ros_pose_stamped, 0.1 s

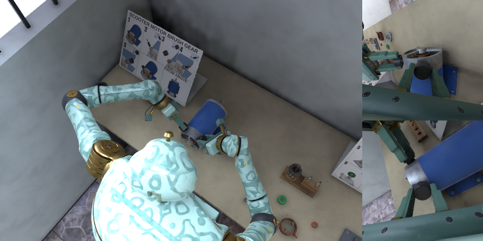R 406 101 902, 0 71 -70, 95 -23 -23, 33. L 406 212 904, 0 -71 -71, 34 67 -66, 33. Base. Camera -27 -199 2143, 32 31 -89, 61 -79 -6
right_pose: {position: {x: 0.4060, y: 0.1009, z: 0.9025}, orientation: {x: -0.752, y: -0.535, z: -0.225, w: 0.312}}
right_gripper: {position: 0.0329}
left_pose: {position: {x: 0.4062, y: 0.2121, z: 0.9035}, orientation: {x: 0.159, y: 0.910, z: -0.377, w: 0.067}}
left_gripper: {position: 0.0327}
base: {forward: 0.0000, left: 0.0000, turn_left: 0.000}

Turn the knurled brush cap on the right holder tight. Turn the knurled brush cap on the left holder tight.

right_pose: {position: {x: 0.4066, y: 0.1009, z: 0.9030}, orientation: {x: -0.740, y: -0.550, z: -0.234, w: 0.309}}
right_gripper: {position: 0.0000}
left_pose: {position: {x: 0.4057, y: 0.2121, z: 0.9040}, orientation: {x: 0.141, y: 0.912, z: -0.380, w: 0.059}}
left_gripper: {position: 0.0231}
base: {forward: 0.0000, left: -0.0001, turn_left: 0.000}
